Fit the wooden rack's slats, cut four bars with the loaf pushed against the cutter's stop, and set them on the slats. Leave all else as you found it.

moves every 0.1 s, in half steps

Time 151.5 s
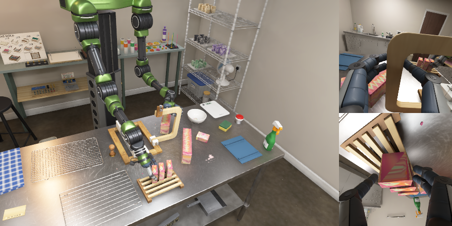C535 R501742455548588507485500599076t500453645i512546647m488546647e424670538 L532715554550500413413493451029t500523645i512476646m488476646e461697673

R490418517499508498500
R481422536499514498500
R468436565499526496500
R454452589496538495500
R439472618496550493500
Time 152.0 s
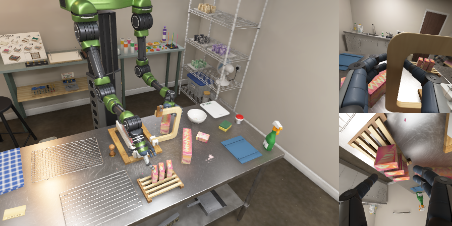C535 R496728463550587500498501600076t500453645i512546647m488546647e417682551 L532715554550500413413493451029t500523645i512476646m488476646e461697673

R428484638496558493500
R421492652497564490500
R418494655497568490500
R418496655495570489500
R418496655495570491500
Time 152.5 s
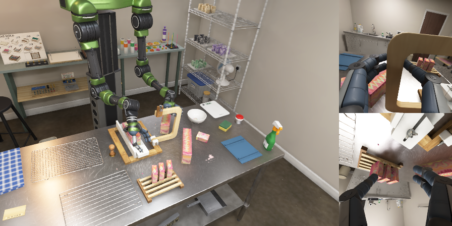C535 R481726492550583475541502591076t500453645i512546647m488546647e399695581 L532715554550500413413493451029t500523645i512476646m488476646e462697673

R420496654495568491500
R419496652495568491500
R421498650495566491500
R424502641495562491500
R439514612496550493500
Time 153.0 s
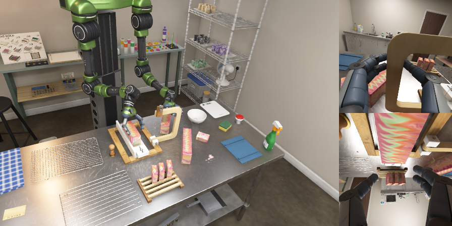C535 R465725522538579452578501562076t500452645i512546647m488546647e380697595 L532715554550500413413493451029t500523645i512476646m488476646e462697673

R456524580497536497500
R475522546
R487514522500510500500
hold
hold
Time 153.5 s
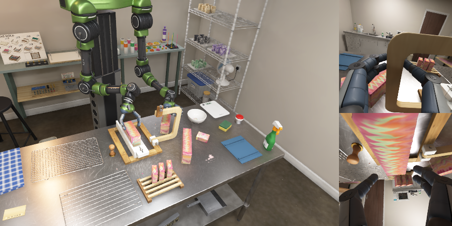C535 R460728532531577445587500549076t500452645i512546647m488546647e376696596 L532715554550500413413493451029t500523645i512476646m488476646e462697673

hold
hold
hold
R499500502
R499502502
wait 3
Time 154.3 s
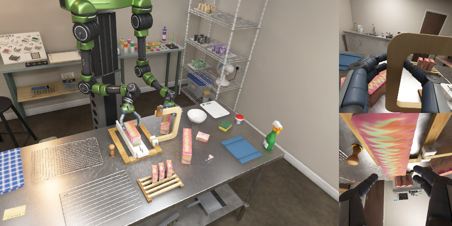C535 R460729532531577445587500549076t500452645i512546647m488546647e376696596 L532715554550500413413493451029t500523645i512476646m488476646e462697673

R498514501
R498528501500498500500
R498538499
R498540499t500504500i500496500m500496500
R498540501t500505500m500495500
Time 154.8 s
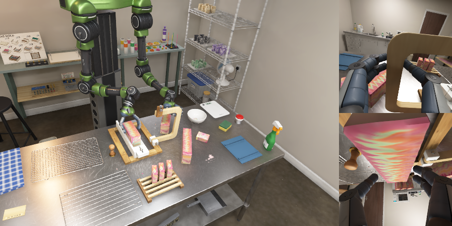C535 R460735531531578445587500549073t500454645i512545647m488545647e375696596 L532715554550500413413493451029t500523645i512476646m488476646e462697673

R499536502t500505500i500495500
R499524502t500504500m500497500
R499512502t500501500m500499500
hold
Rt500504500i500496500m500496500
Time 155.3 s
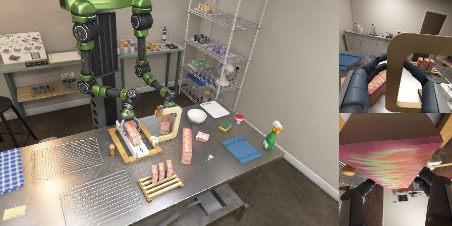C535 R460739531531578445587500549066t500458645i512541647m488541647e375696596 L532715554550500413413493451029t500523645i512476646m488476646e462697673

Rt500505500i500495500m500495500
Rt500505500m500495500
Rt500501500i500499500m500495500
Rt500505499i500497499m500497499
Rt500510499i500493499m500493500
Rt500515497i500489498m500490498
Rt500514498m500490499
Rt500514497i500488498m500489498
Rt500514498
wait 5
R499496502
hold
hold
R502492499
R505490496500500500500
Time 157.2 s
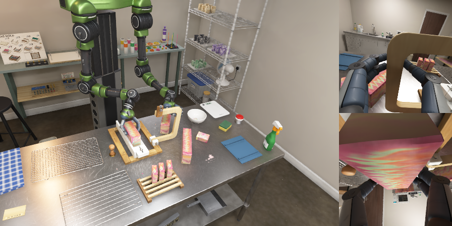C535 R460739531531578445587500550058t500462645i512537646m488537646e375696596 L532715554550500413413493451029t500523645i512476646m488476646e462697673

R507490488
R509490481
R508492477
R508494477
R507492481
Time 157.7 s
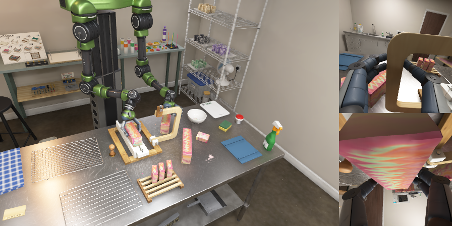C535 R462738527531578446587500550058t500463645i512538646m488538646e378697596 L532715554550500413413493451029t500523645i512476646m488476646e462697673

R506492484
R504494491
R502498493
hold
hold
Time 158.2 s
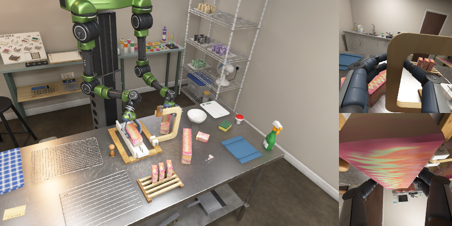C535 R463739525531578446587500550058t500463645i512538646m488538646e380697595 L532715554550500413413493451029t500523645i512476646m488476646e462697673

hold
R500500500t500510498i500491499m500491499 L472472489510500483500
R499494502t500503500i500497500m500497500 L447448473518500468500
R496466501t500499500i500501500m500501500 L423432461525500456500
R491436496500500500500t500498500i500502500m500502500 L411432454528500451500
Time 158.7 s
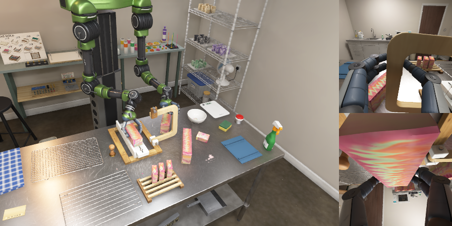C535 R463736525531578445587500550060t500461645i512539647m488539647e380697595 L524707550550500413414512451029t500523645i512476646m488476646e460697675

R472422489t500497500i500504500m500504500 L406440451530500448500
R448424477502500501500t500496500i500504500m500504500 L401448448530500448500
R415434461503500503500t500492500i500506500m500506500 L399458447530500448500
R386446448505500503500i500505500m500505500 L396466445528500449500
R365454437505500503500i500503500 L394478444527500447500
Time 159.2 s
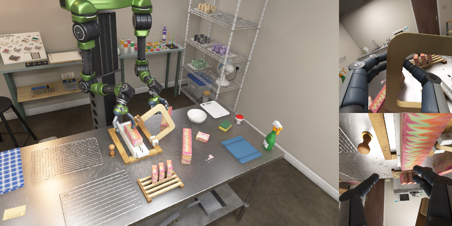C535 R449722518531579448587500550074t500454645i512546647m488545647e376696598 L504698538550500413426552458029t500523645i512476646m488476646e459697675

R351460433505500503500 L394486444528500449500
R346462430505502505500 L406496451525500454500
R344464428505502505500 L420502457523500461500
R344462428504502505500 L430506465520500466500
R346466430504500505500 L435510468518500468500
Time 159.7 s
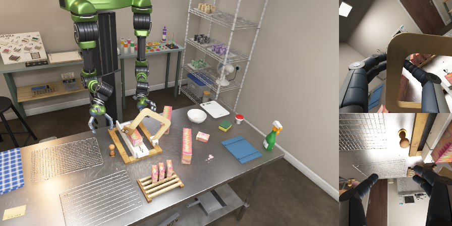C535 R418715503529583451587499550076t500453645i512546647m488546647e375695610 L487698528550500413445577468029t500523645i512476646m488476646e460697668

R361482438 L435514468518500468500
R382500447503502503500 L435518468518500468500
R420508466 L435522468518500468500
L435526468518500468500
L433530466518502468500
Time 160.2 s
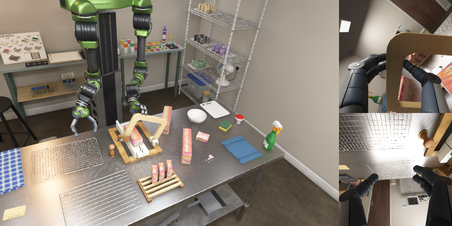C535 R400715494527584453587500550076t500453645i512546647m488546647e383696609 L475702522550500414464591478029t500522645i512476646m488476646e458696660

R494500500 L433534468520502468500
L435538468520502468500
L438542469520500468500
L440546471518500468500
L443548472518500468500
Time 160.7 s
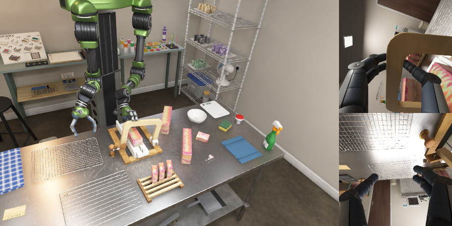C535 R400715494527584453587500549076t500453645i512546647m488546647e383696609 L464710515550499414485598491029t500522645i512476646m488476646e454694651

L445550473520502468500
L450550476518502468500
L462538483515502477500
L482516495506502490500
L521474515492500515500
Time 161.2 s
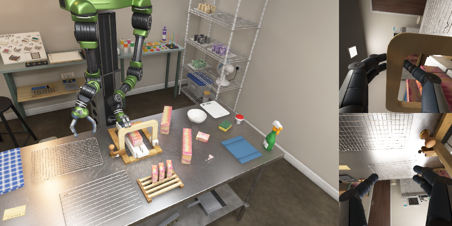C535 R399715494527584453587500549076t500453645i512546647m488546647e383696609 L457717511550500413500600500029t500523645i512476646m488476646e450691643

L556438537479502539500
L587416553469500554500
R508498508 L604412563465500561500
R552506517501500502500 L614424569463500564500
R601514529502500501500 L619438573463500564500
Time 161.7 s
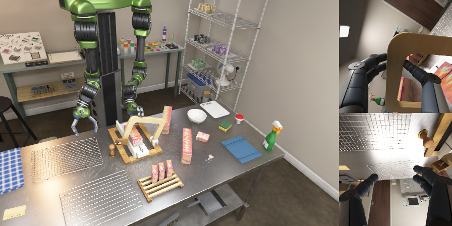C535 R403715495527584453587500549076t500453645i512546647m488546647e382696609 L474702521549501413463591480029t500523645i512476646m488476646e457695657

R639520537 L624454574463500562500
R655520543504500501500 L627468578463500562500
R659520544 L629484579461498562500
R661520545505498503500 L631500578461498564500
R660522546 L631516578463498564500
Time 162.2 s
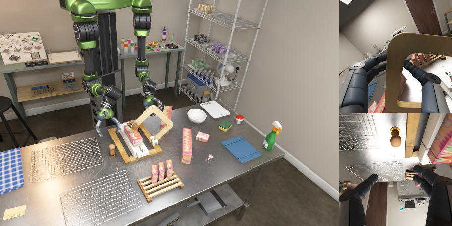C535 R431720502525585455587500549076t500453645i512546647m488546647e380697600 L497697534549500413432562462029t500523645i512476646m488476646e460697673

R660522546505498503500 L629532577463498564500
R660522546 L624548574463498564500
R655522543504500501500 L619562571461498564500
R628528536504500501500 L612576569461498564500
R592532527 L602582562465498561500
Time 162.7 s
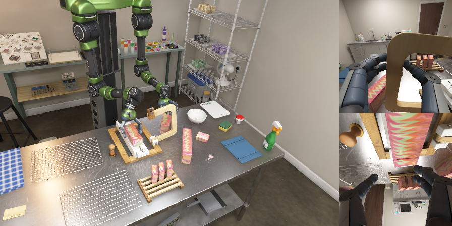C535 R465726511523587457587501549076t500453645i512546647m488546647e394697588 L525708550549500413413510451029t500523645i512476646m488476646e459697675

R552526517 L570564545475498544500
L536536525
R505504505
R499500502
hold
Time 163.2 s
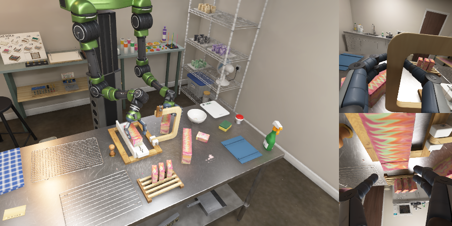C535 R470728513524587458587500549076t500453645i512546647m488546647e398696586 L532714554550500413413493451029t500523645i512476646m488476646e461697673

hold
R499514502
R497528505
R497542505
R498544507t500505500i500496500m500496500
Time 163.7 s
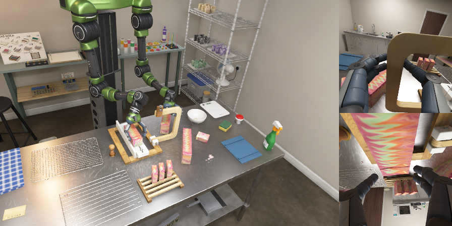C535 R470733513524587458587500549076t500453645i512546647m488546647e397696587 L532715554550500413413493450029t500523645i512476646m488476646e461697673

R497544505i500495500m500495500
R497538505
R497526505t500503500i500498500
Rt500507500i500495500m500495500
Rt500501500i500499500m500499500
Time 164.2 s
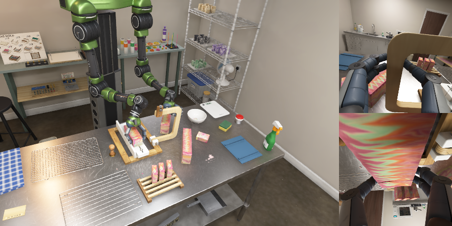C535 R470740513524587458587500549063t500460645i512541647m488540647e396696587 L532715554550500413413493450029t500523645i512476646m488476646e461697673

Rt500503500i500496500m500496500
Rt500499500i500495500m500495500
hold
Rt500501500i500500499m500499500
Rt500505500i500499500m500499500
R498498501t500509499i500496499m500496499
Rt500511498i500494499m500494499
Ri500493499m500493499
Rt500509499i500492499m500492499
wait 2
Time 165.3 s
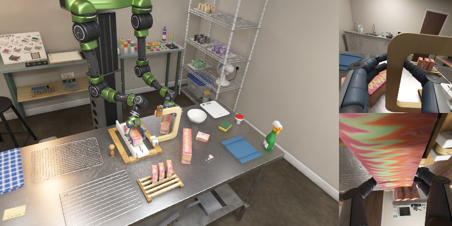C535 R470740513524587458587500549058t500462645i512538646m488538646e396696587 L532715554550500413413493450029t500523645i512476646m488476646e461697673

R499464502
R500434500500498500500
R502414491500494500500
R506416478500486500500
R514434451500474500500
